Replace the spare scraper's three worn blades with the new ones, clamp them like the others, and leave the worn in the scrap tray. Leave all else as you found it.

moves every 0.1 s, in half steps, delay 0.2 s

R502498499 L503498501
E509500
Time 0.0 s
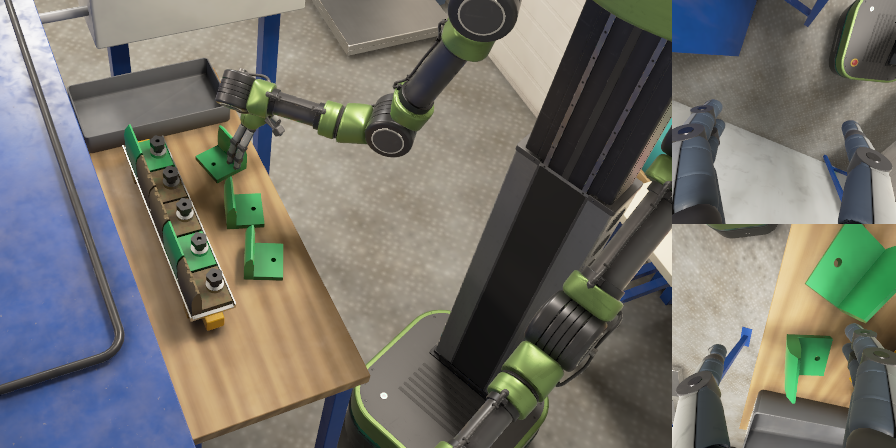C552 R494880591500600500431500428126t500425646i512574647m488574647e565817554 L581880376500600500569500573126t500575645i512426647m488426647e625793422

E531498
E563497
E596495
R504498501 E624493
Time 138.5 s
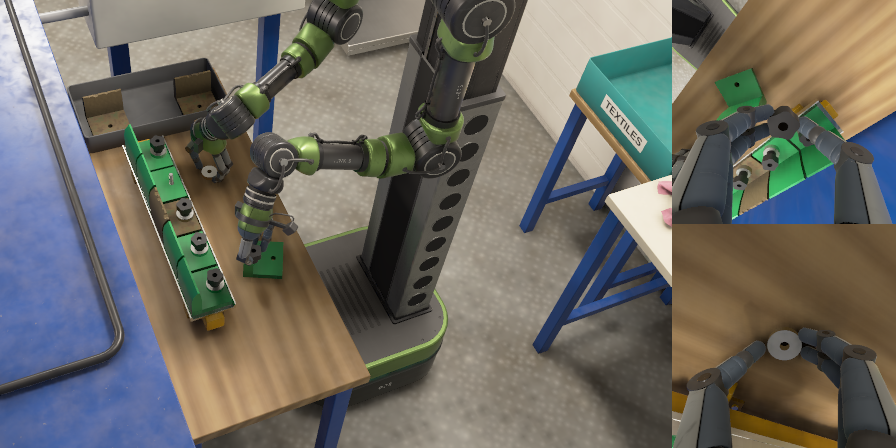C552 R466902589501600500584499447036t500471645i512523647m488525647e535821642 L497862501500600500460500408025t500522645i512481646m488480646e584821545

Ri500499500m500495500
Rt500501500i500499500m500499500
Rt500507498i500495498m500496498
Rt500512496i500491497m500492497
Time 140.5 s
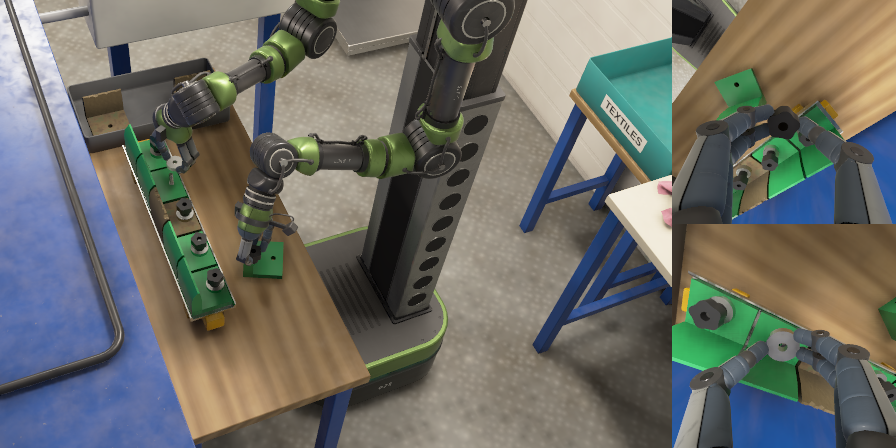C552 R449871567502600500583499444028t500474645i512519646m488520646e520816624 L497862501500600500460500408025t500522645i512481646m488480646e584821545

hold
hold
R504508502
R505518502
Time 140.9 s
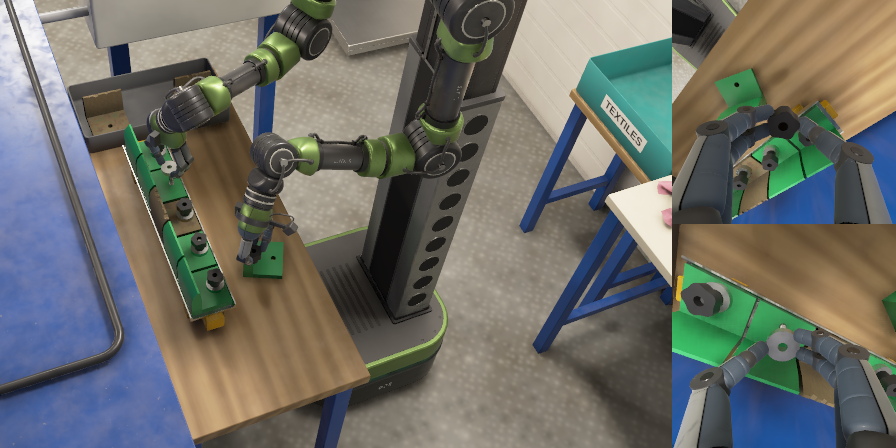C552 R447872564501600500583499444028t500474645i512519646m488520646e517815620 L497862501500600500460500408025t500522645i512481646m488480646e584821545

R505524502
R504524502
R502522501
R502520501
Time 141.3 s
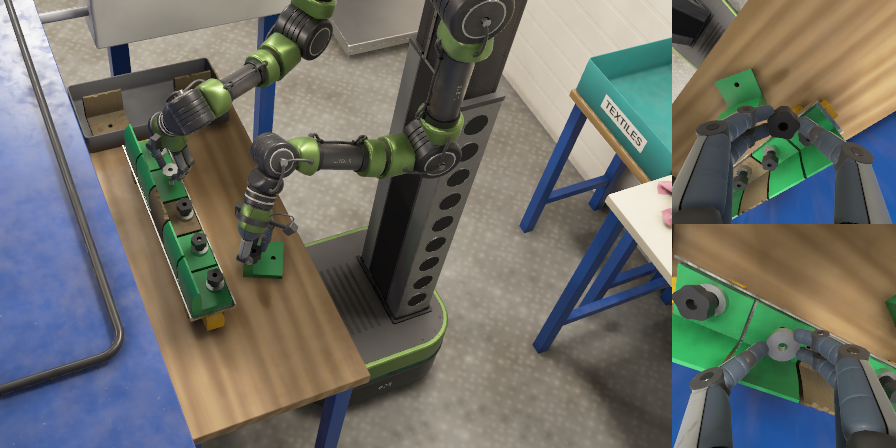C552 R447874564501600500583499444028t500474645i512519646m488520646e517815621 L497862501500600500460500408025t500522645i512481646m488480646e584821545

R502512501
hold
hold
R501500503
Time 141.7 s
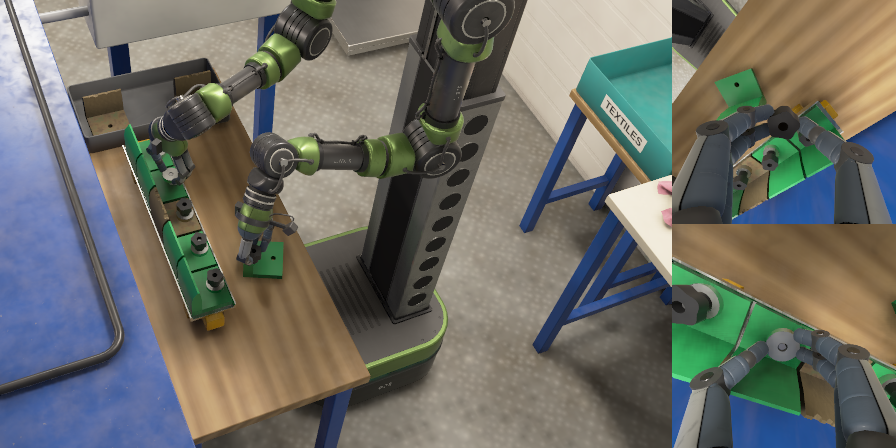C552 R448878564501600500583499444028t500474645i512519646m488520646e517815620 L497862501500600500460500408025t500522645i512481646m488480646e584821545

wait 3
R502510501
R502522501
R502530501
R502528501
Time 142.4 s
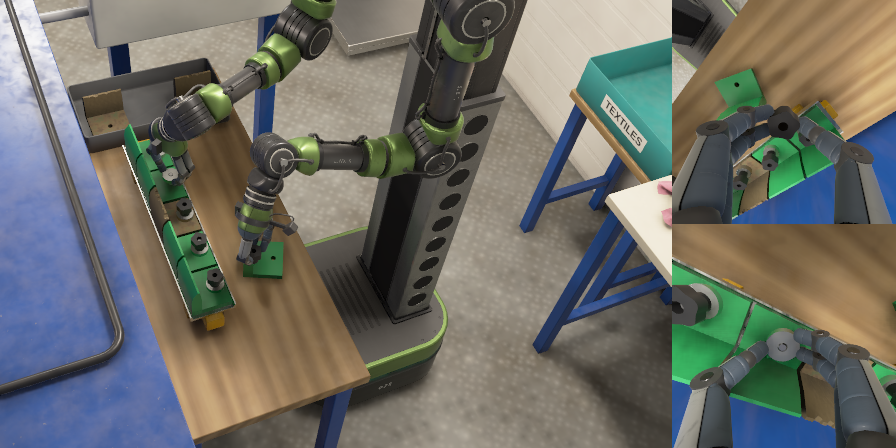C552 R447878564501600500583499444028t500474645i512519646m488520646e517815620 L497862501500600500460500408025t500522645i512481646m488480646e584821545

R501518503
hold
hold
hold
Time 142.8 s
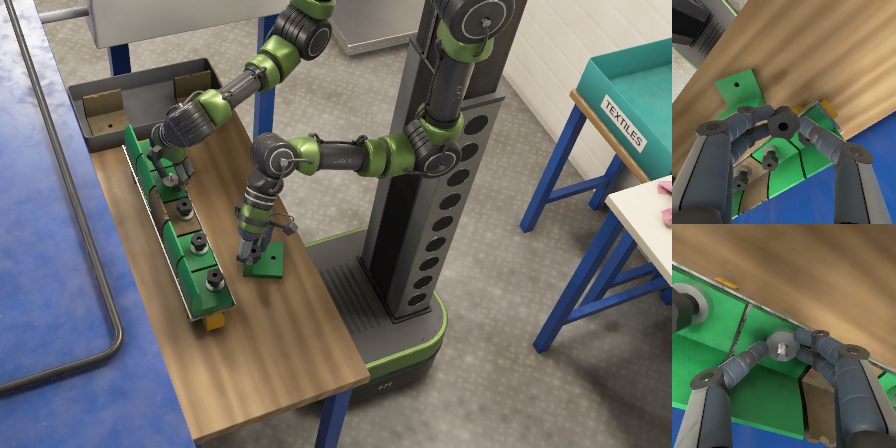C552 R448883564501600500583499444028t500474645i512519646m488520646e516815620 L497862501500600500460500408025t500522645i512481646m488480646e584821545

Rt500507498i500494498m500494498
R502498501t500501500i500499500m500499500
Rt500498500i500501500m500501500
Rt500497500i500503500m500503500
Rt500497500i500504500m500504500
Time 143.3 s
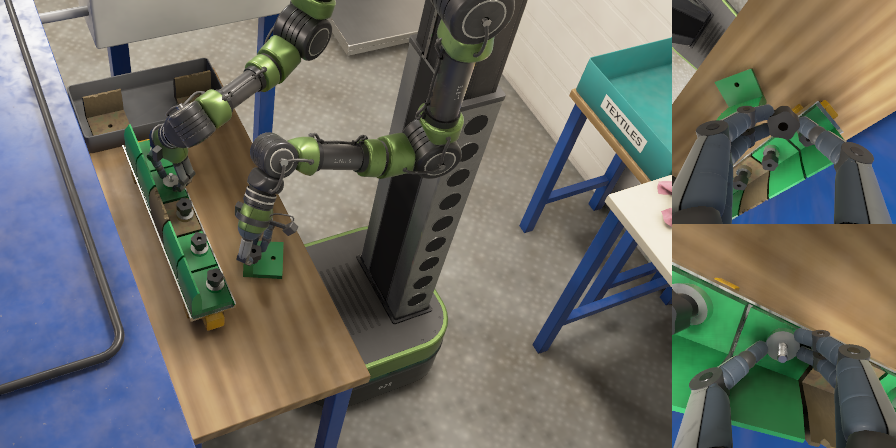C552 R447883564501600500583499444030t500473645i512519647m488521647e516815620 L497862501500600500460500408025t500522645i512481646m488480646e584821545

Rt500493500i500512500m500510500
Rt500493500i500510500
hold
Rt500499501
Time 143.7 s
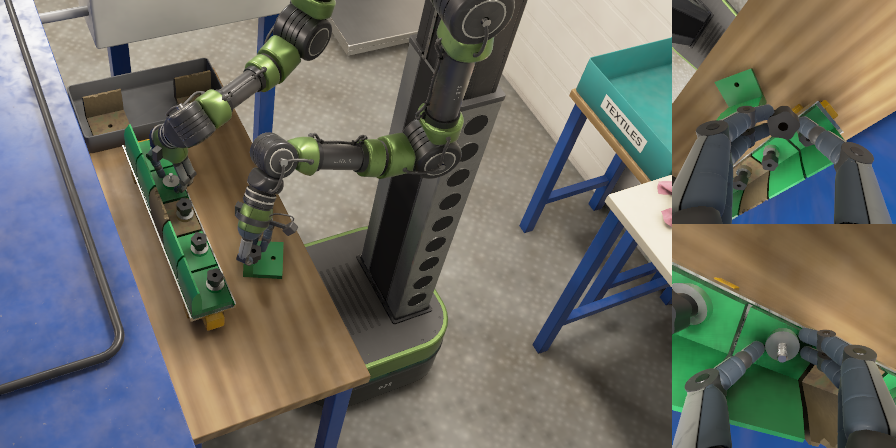C552 R447883564501600500583499444043t500468645i512527647m488528647e516815620 L497862501500600500460500408025t500522645i512481646m488480646e584821545

Rt500502501
hold
Rt500502500
R502488501
R502470501t500502500
R499450513t500501500 L495498511
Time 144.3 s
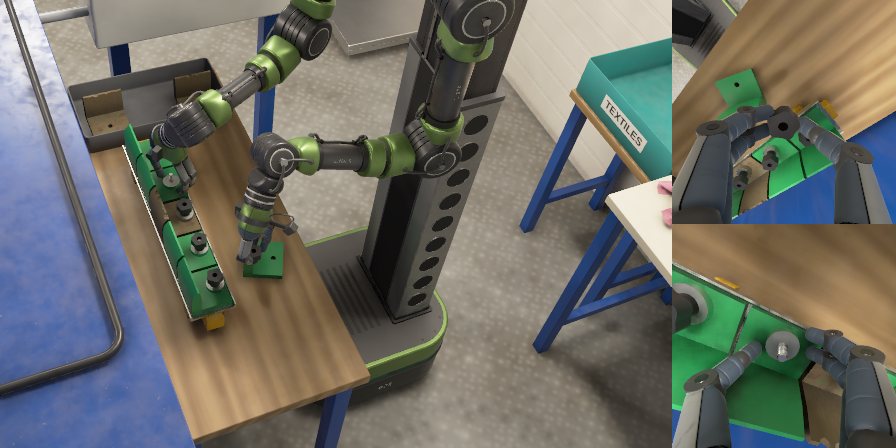C552 R447883564501600500583499444048t500466646i512532647m488532647e516815620 L497862501500600500460500408025t500522645i512481646m488480646e584821545

R497438531500498500500 L481498529500496500500
R492438562500496500500t500499500 L460496555500490500500
R484446594500492500500 L440496581500482500500
R480458618500488500500 L423496599500474500500
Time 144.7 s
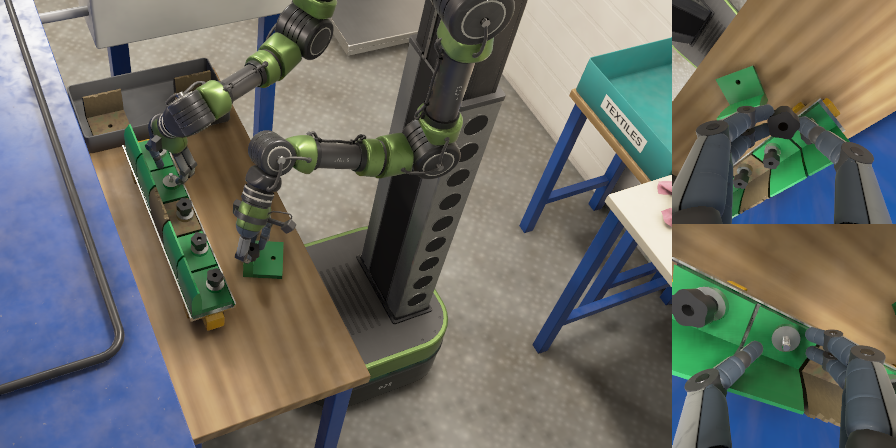C552 R447875567501600500583499444047t500468646i512532647m488532647e517815622 L495862504500600500461500408025t500522645i512481646m488480646e584821545

R478468633500486500500 L415496611500468500500
R479474635502484501500 L412496614500462500500
R478478637502484501500 L411498616500460500500
R479478635501484503500 L412500614500458500500
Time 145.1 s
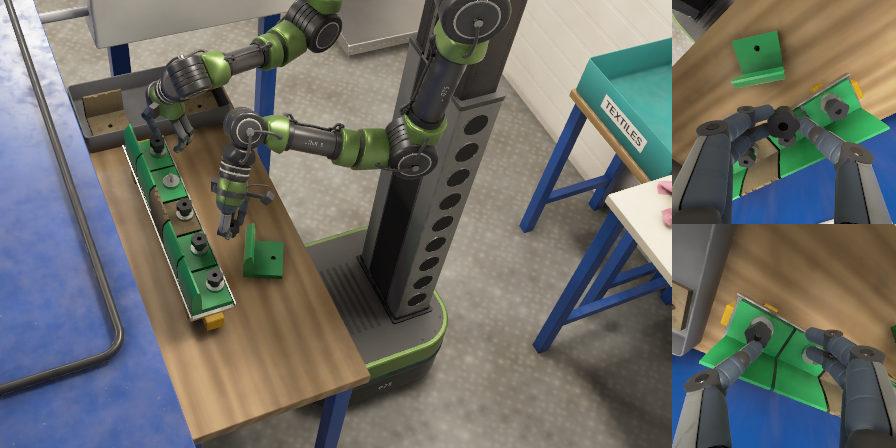C552 R444869586502600499586498450048t500467646i512532647m488532647e523819632 L482861519500600500475500403025t500522645i512481646m488480646e574820543

R479480635501484503500 L414500615500458500500
R479482635501484503500 L415502613499458502500
R478484637502484501500 L415502613501460503500
R479484635502484501500 L415508613502462501500
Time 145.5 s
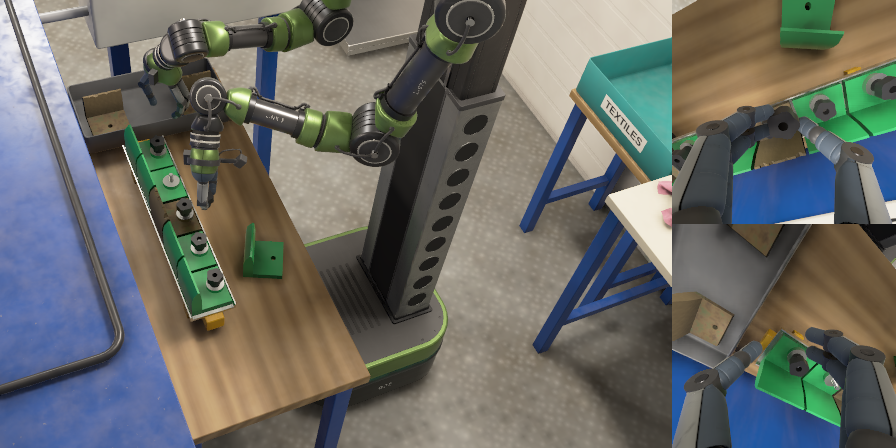C552 R440865608501600499591499458048t500467646i512532647m488532647e530820641 L467862538501600500499500400025t500522645i512481646m488480646e555817547

R479484635501486503500 L415512611502466501500
R483486622501488503500 L426518596500472500500
R486488599 L446526572500480500500
R491490568502496501500 L467526544502488501500
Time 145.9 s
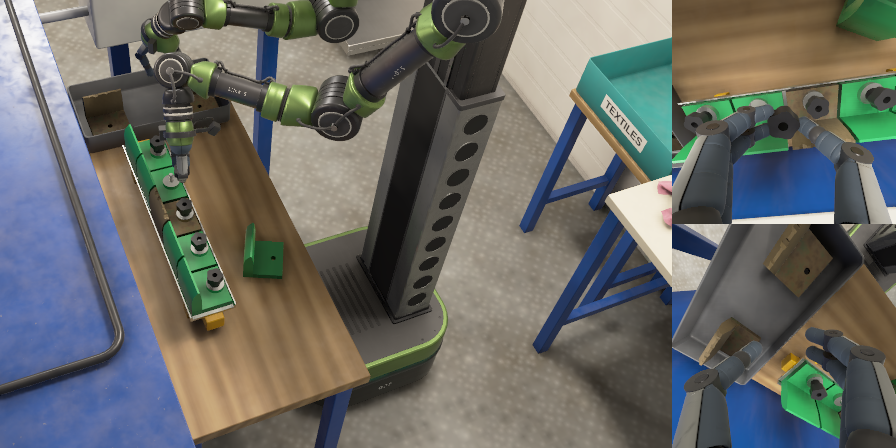C552 R436863630501600500594499466048t500467646i512532647m488532647e535821644 L453864557500600500520500402025t500522645i512481646m488480646e536808554

L487518520
L498508505
hold
R503498499
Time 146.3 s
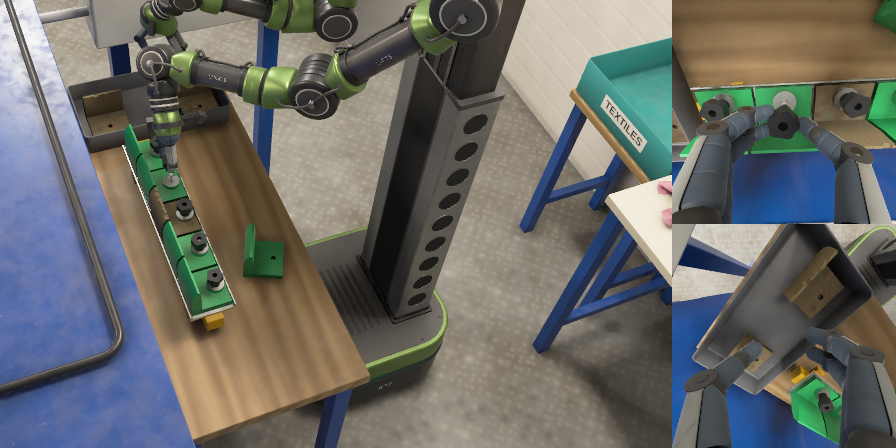C552 R434862642500600500595500469048t500467646i512532647m488532647e535821645 L447867565500600500527500404025t500522645i512481646m488480646e525799560

hold
hold
hold
R503498497
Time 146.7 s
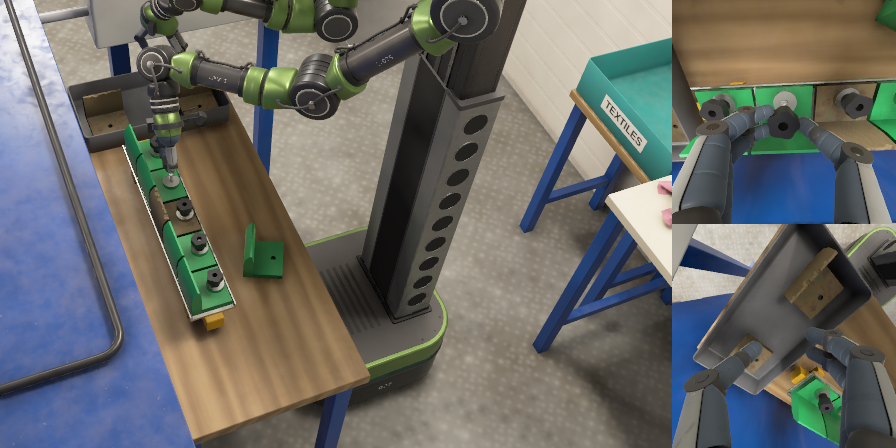C552 R434862642500600500595500469048t500467646i512532647m488532647e535821645 L447868565500600500527500404025t500522645i512481646m488480646e525799560

R504498495 L503496497
hold
L503498497
hold
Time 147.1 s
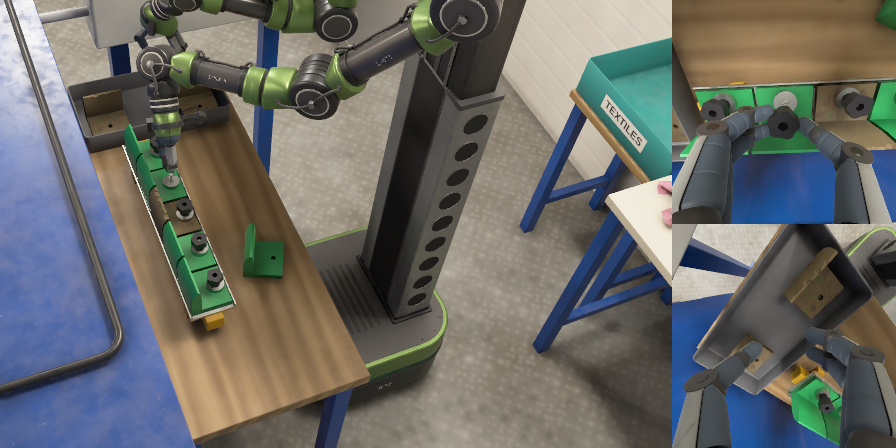C552 R434862642500600500595500469048t500467646i512532647m488532647e535821645 L447868565500600500527500404025t500522645i512481646m488480646e525799560

hold
L505508498
L506518496
L506524496
L504524495
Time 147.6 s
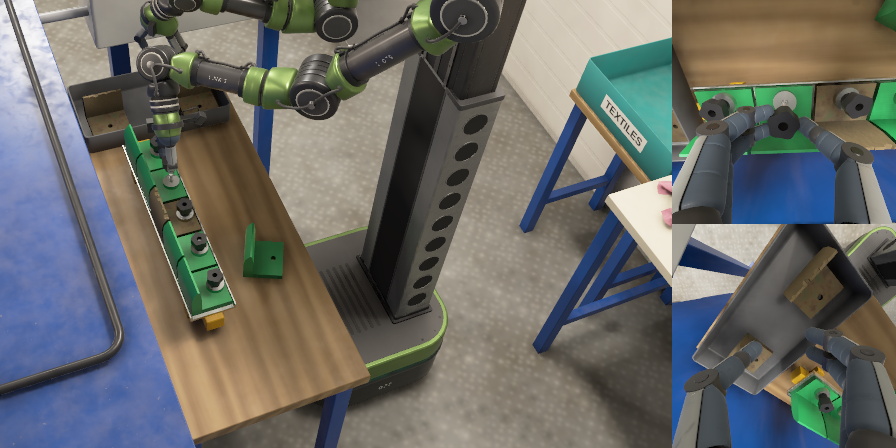C552 R434862641500600500595500469048t500467646i512532647m488532647e535821645 L447868565500600500527500404025t500522645i512481646m488480646e525799560

L503522497
L503522499
L504524500
L504524500500504500500
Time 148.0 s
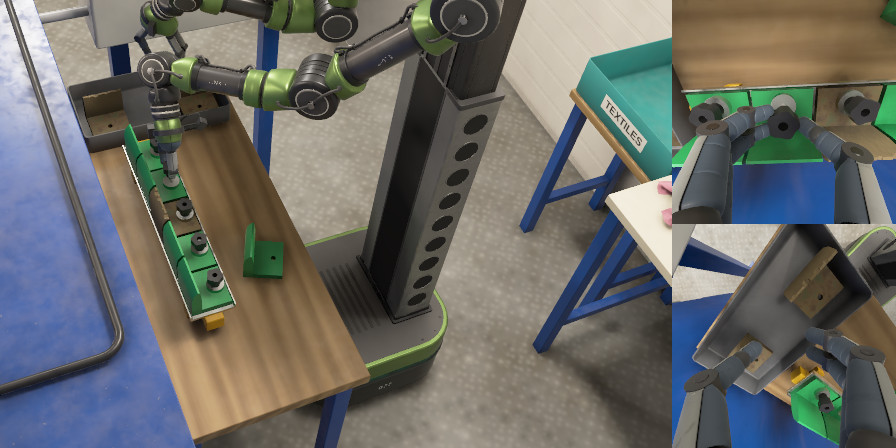C552 R434862641500600500595500469048t500467646i512532647m488532647e535821645 L447872564500600500527500404025t500522645i512481646m488480646e524799560

L504518500500526500500
L503508499500550500500
L503502497499570502500
L503502497499578502500
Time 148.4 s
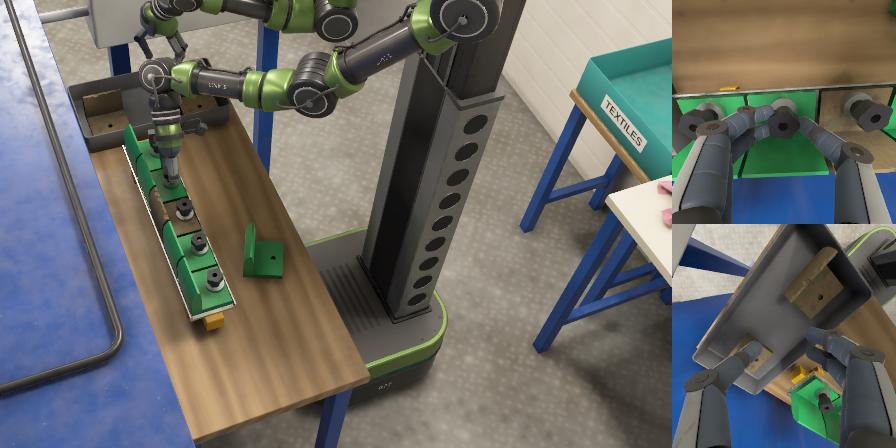C552 R434862641500600500595500469048t500467646i512532647m488532647e535821645 L447876564500600500524500403025t500522645i512481646m488480646e524799560

L503502497500582500500
L503502497500578500500
L503502497500556500500
hold
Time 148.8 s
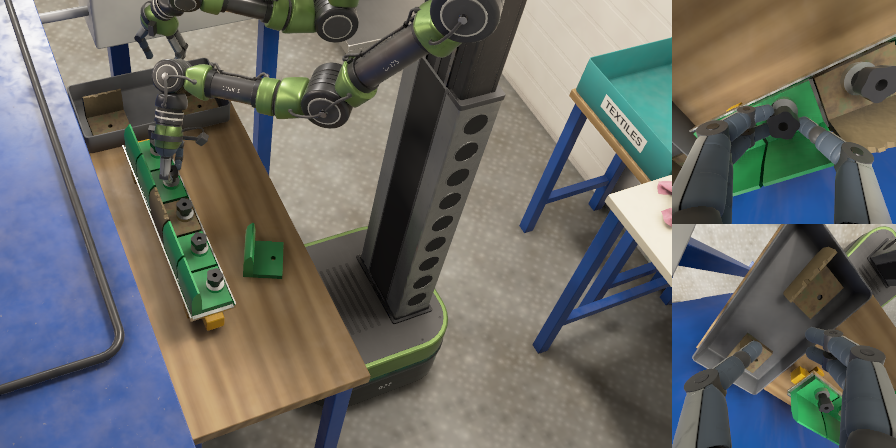C552 R434862641500600500595500469048t500467646i512532647m488532647e535821645 L447876564500600500483500401025t500522645i512481646m488480646e532805559

L505500498500512500500
hold
hold
hold
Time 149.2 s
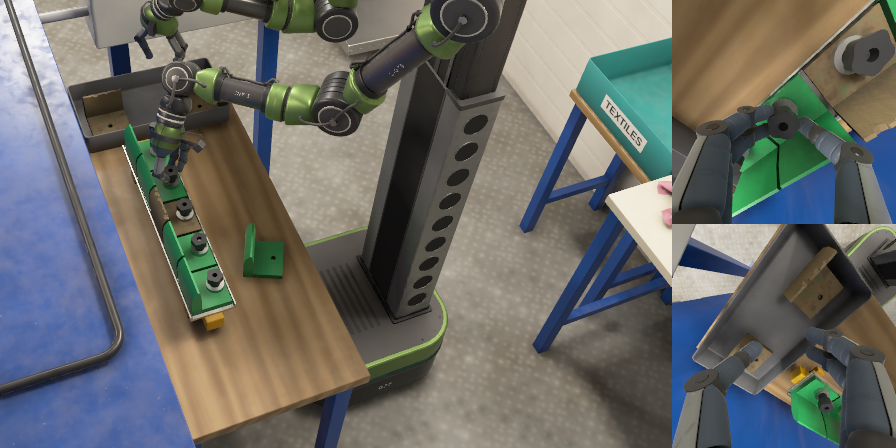C552 R434862641500600500595500469048t500467646i512532647m488532647e535821645 L447876564500600500460500408025t500522645i512481646m488480646e536808557

L504500500t500488496i500509497m500509497
Lt500501500i500501500m500501500
L505500502t500501500i500499500m500499500
L505500502t500502500i500497500m500497500
L506500505t500503500i500496500m500496500
L509500510t500507500i500491500m500492500
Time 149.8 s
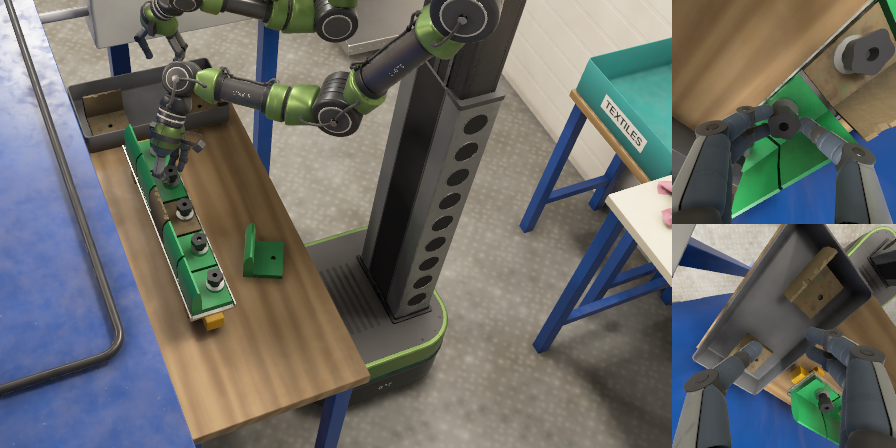C552 R434862641500600500595500469048t500467646i512532647m488532647e535821645 L447876565500600500459500409028t500525645i512480646m488479646e537808557

L509500515499500502500t500515500i500485501m500486501
L508500517t500515500
L508500517t500509499i500491500m500492500
L506500516500500500500t500501500m500496500
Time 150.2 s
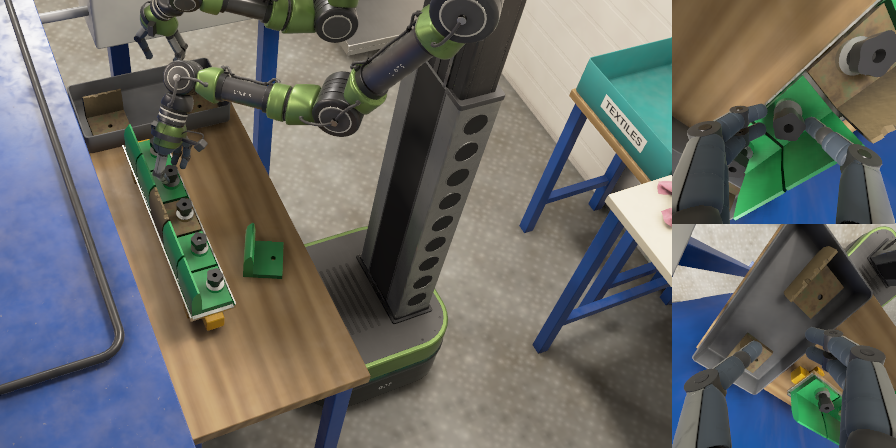C552 R434862641500600500595500469048t500467646i512532647m488532647e535821645 L448877566500600500459500409045t500533646i512471646m488471646e537808558

L493498525t500498500
L481498538
L489498554t500496500
L508500561t500494500
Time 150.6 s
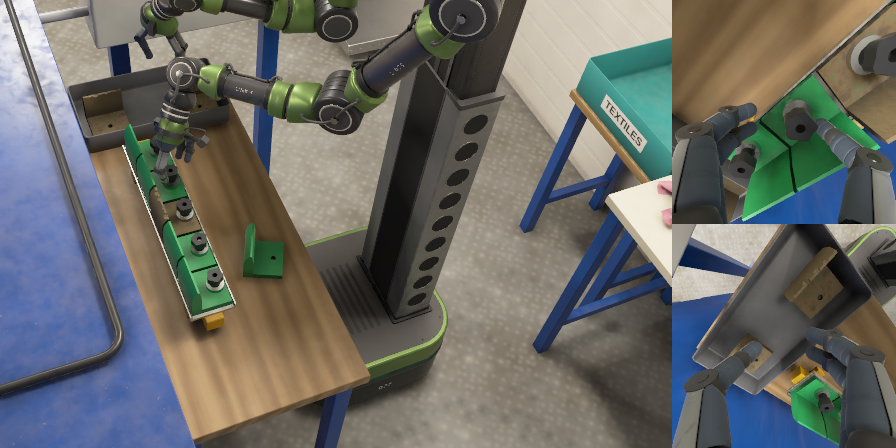C552 R434862641500600500595500469048t500467646i512532647m488532647e535821645 L448877569500600500459500409063t500542645i512462646m488463647e537808559

L539500550t500491500
L561500530t500488500
L573502493t500488499
L568502460t500493499
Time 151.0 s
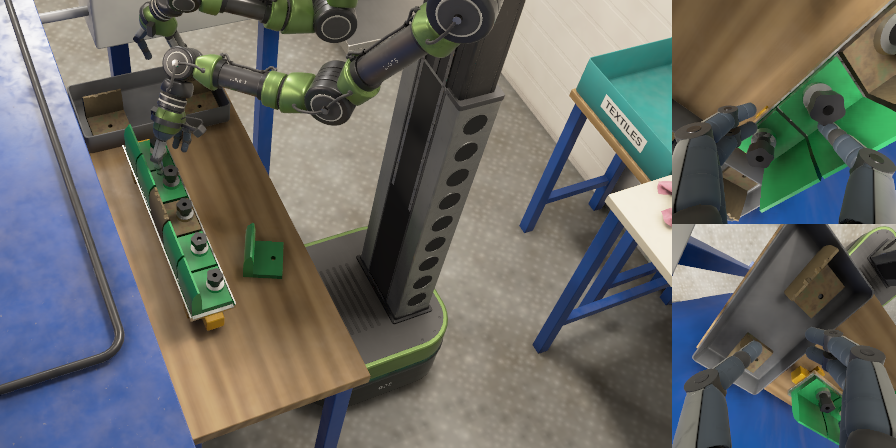C552 R433862641500600500595500469048t500467646i512532647m488532647e535821645 L446877578499600500458500409066t500545646i512462646m488462647e534805563

L534502438
L498502436t500503500
L465502451t500505501
L443500475t500508501
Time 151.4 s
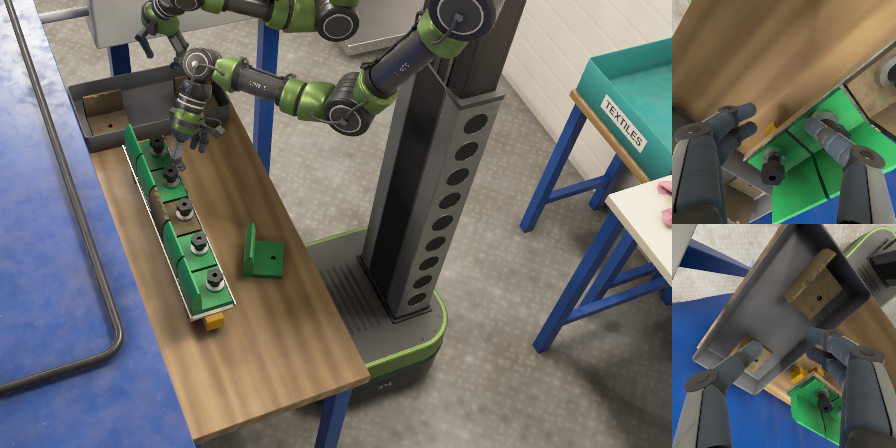C552 R435861642500600500595500469048t500467646i512532647m488532647e536821645 L457877575500600500458499409053t500532645i512462646m488462647e544811559

L438498507t500509501
L443498540t500506501
L474500558
L506498564
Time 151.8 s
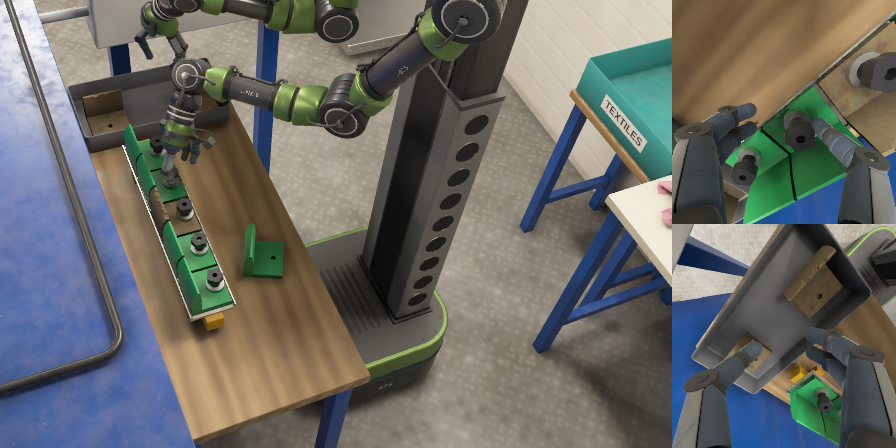C552 R434861641500600500595500469048t500467646i512532647m488532647e535821645 L450877568500600500460500408062t500541645i512462646m488462647e538808559

L539498550t500495500
L561498530t500491500
L570500494t500489499
L568502460t500492499
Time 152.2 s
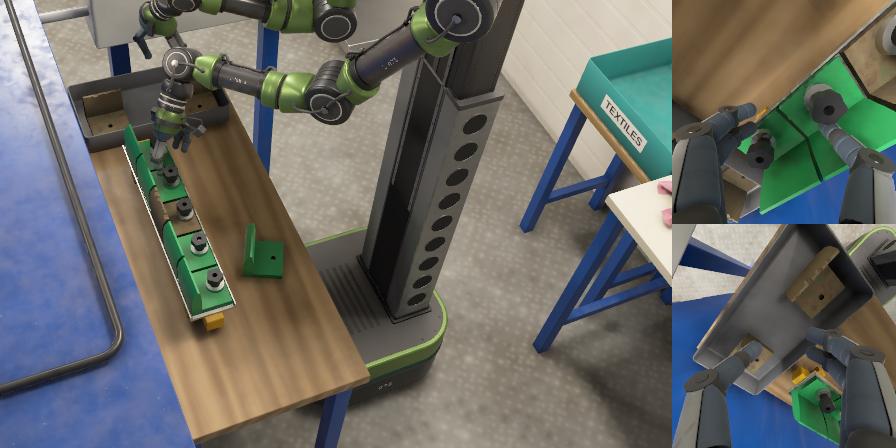C552 R433862642500600500595500469048t500467646i512532647m488532647e535821645 L446877578499600500458500409069t500548646i512462646m488462647e534805563

L536502439
L501502435t500504501
L466502450t500507501
L442502472t500509501
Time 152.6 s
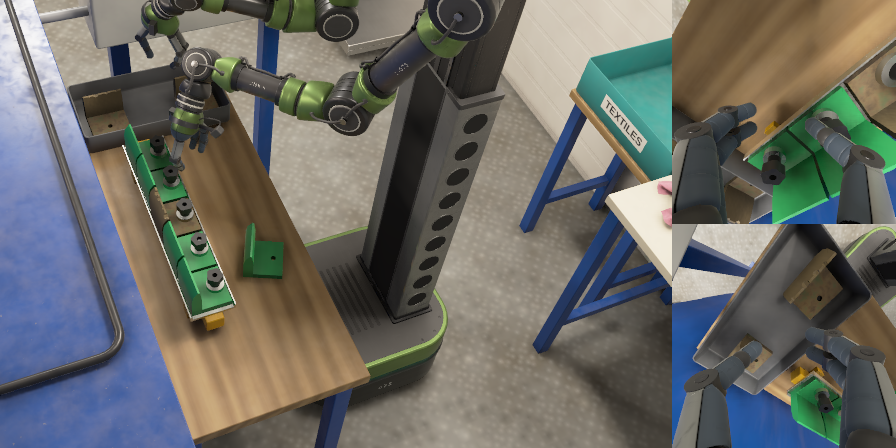C552 R435861642500600500595500469048t500467646i512532647m488532647e536821645 L456877575500600500458500409052t500532645i512462646m488462647e544811560

L438500507t500509501
L443500538t500506500
L476500559t500501500
L506498564t500498500
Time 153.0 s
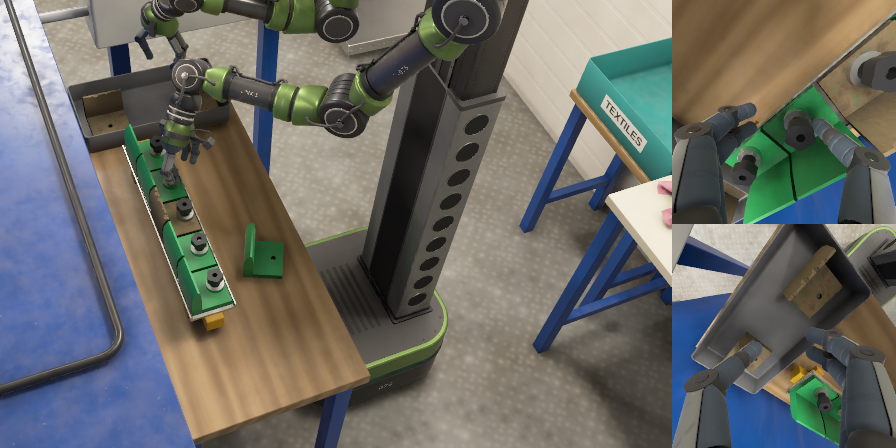C552 R434861641500600500595500469048t500467646i512532647m488532647e535821645 L450877568500600500460500408062t500541646i512462646m488462647e538808559

L539496550t500495500
L560498527t500491500
L571500492t500489500
L568502460t500493499
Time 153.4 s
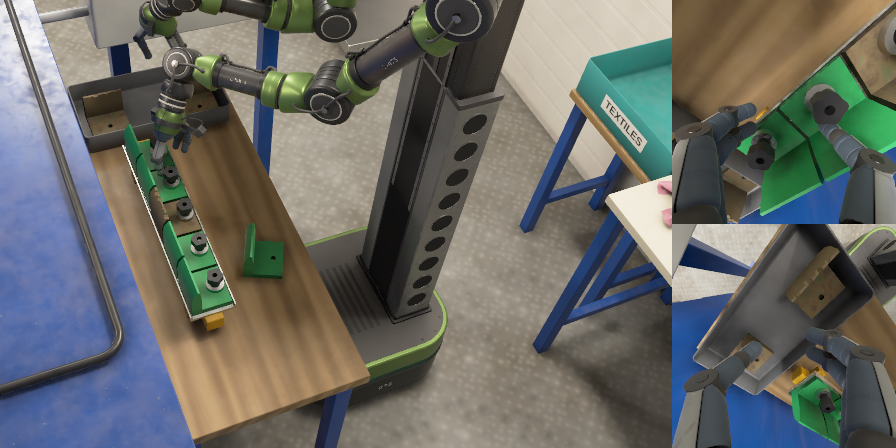C552 R433862642500600500595500469048t500467646i512532647m488532647e535821645 L446877578499600500459500409069t500548646i512462646m488462647e534805563

L536502439
L504502432t500504500
L486502439t500506501
L479502449t500509502
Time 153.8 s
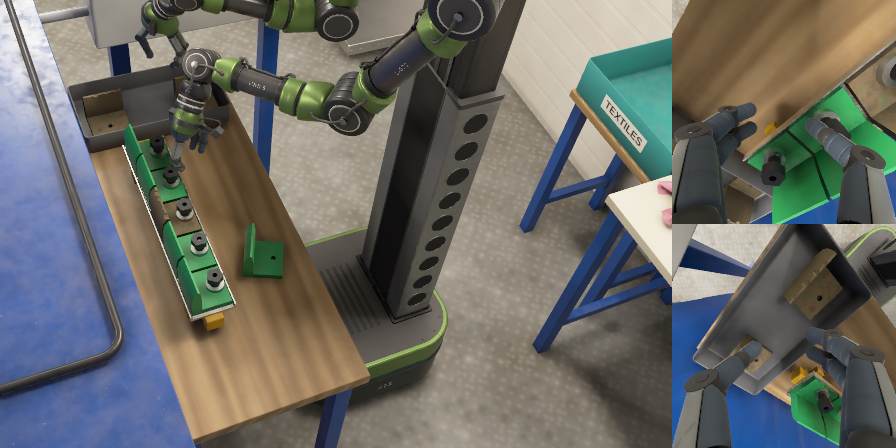C552 R435861642500600500595500469048t500467646i512532647m488532647e536821645 L456877575500600500458500409053t500532644i512462646m488462647e544811560

L462498463t500508501
L449494477500492500500
L456490487500456500500t500501500
L476494494500412500500t500499500
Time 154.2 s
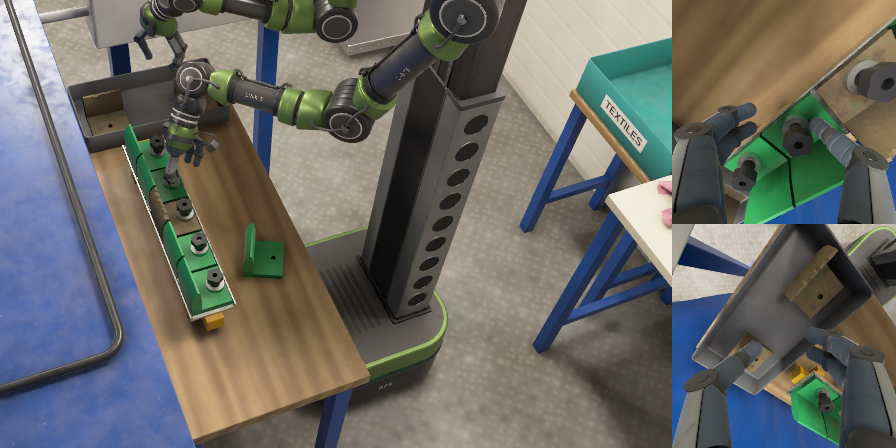C552 R434862641500600500595500469048t500467646i512532647m488532647e535821645 L453878566500600500459500409060t500539646i512462646m488462647e542811557

L493496497499380502500
L499496497497374501500
L502496496497406501500
L503496497498448499500
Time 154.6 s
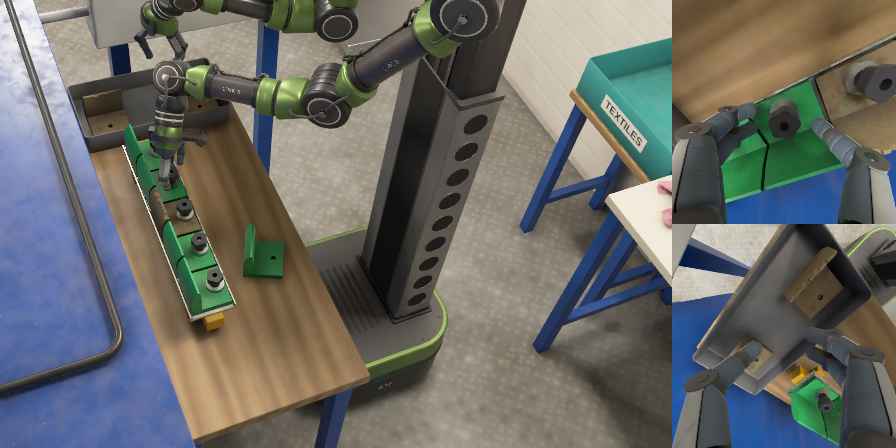C552 R434862642500600500595500469048t500467646i512532647m488532647e535821645 L447877565500600501497501400060t500540646i512462646m488462647e529803559

hold
hold
hold
hold
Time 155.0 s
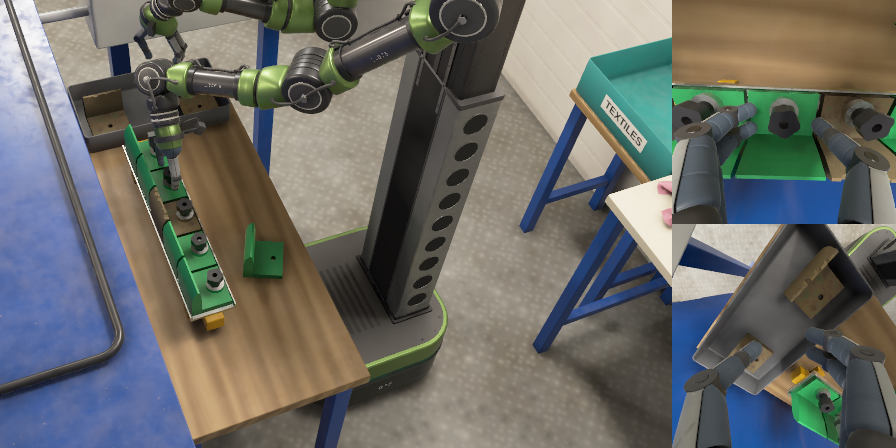C552 R434862641500600500595500469048t500467646i512532647m488532647e535821645 L447877564500600500537500407060t500539646i512462646m488462647e521796560

Lt500495500i500505500m500505500
hold
Lt500495500i500505500m500505500
Lt500495500i500505500m500505500
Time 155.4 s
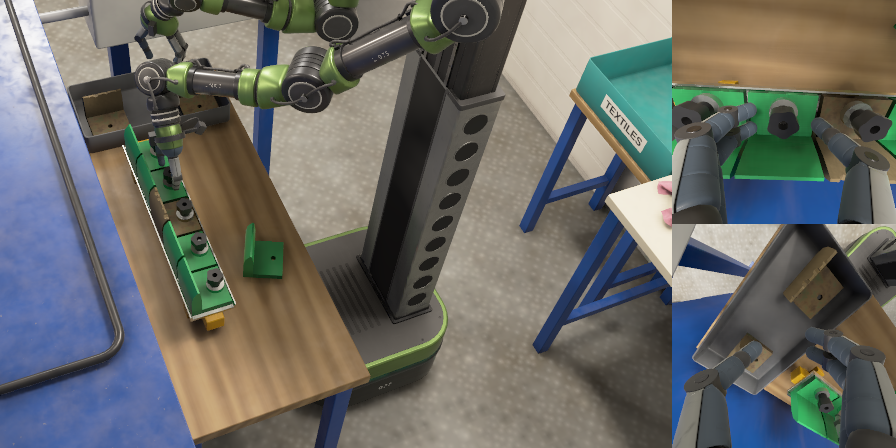C552 R434862641500600500595500469048t500467646i512532647m488532647e535821645 L447877564500600500537500407058t500538646i512463646m488463647e521796560

Lt500495500i500505500m500505500
Lt500495500i500505500m500505500
Lt500495500i500505500m500505500
Lt500494500i500505500m500505500
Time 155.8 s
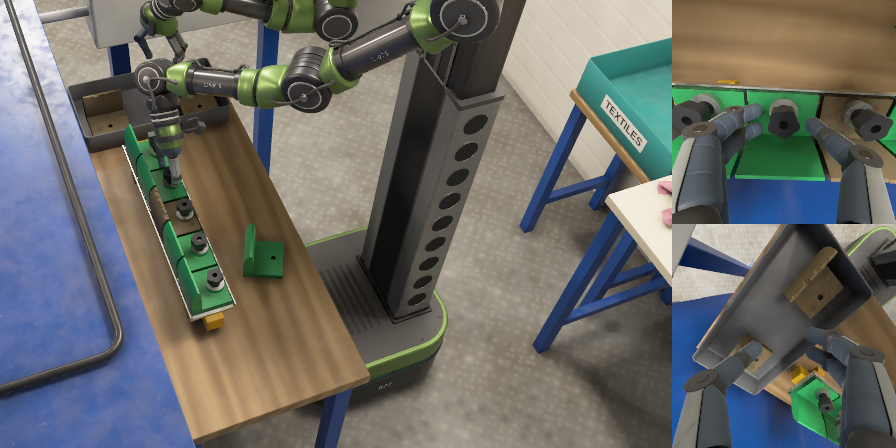C552 R434862641500600500595500469048t500467646i512532647m488532647e535821645 L447877564500600500537500407046t500532646i512469647m488469647e521796560

Lt500494500i500505500m500505500
Lt500494500i500505500m500505500
Lt500494500i500505500m500505500
Lt500500499i500505500m500505500
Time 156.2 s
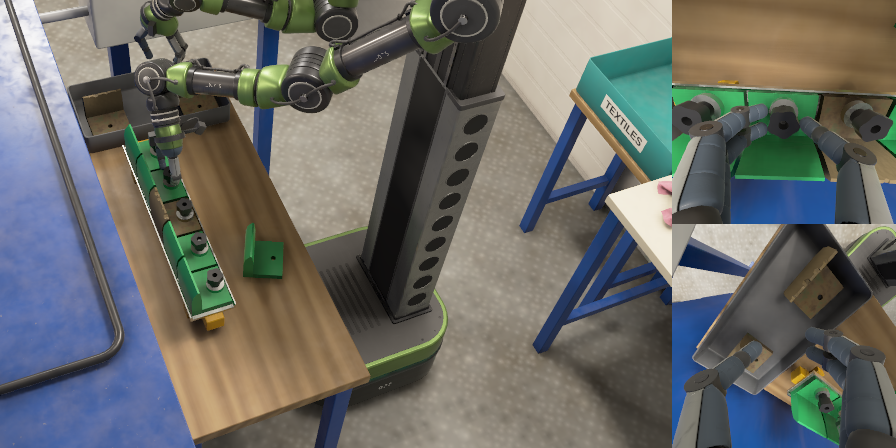C552 R434862641500600500595500469048t500467646i512532647m488532647e535821645 L447877564500600500537500407033t500525646i512475646m488475647e521796560

Lt500498499i500501500m500501500
Lt500489496i500506498m500507497
Lt500479492i500513495m500514495
Lt500473488i500518493m500519493
L503498499500512500500t500475489
L502498501500536500500
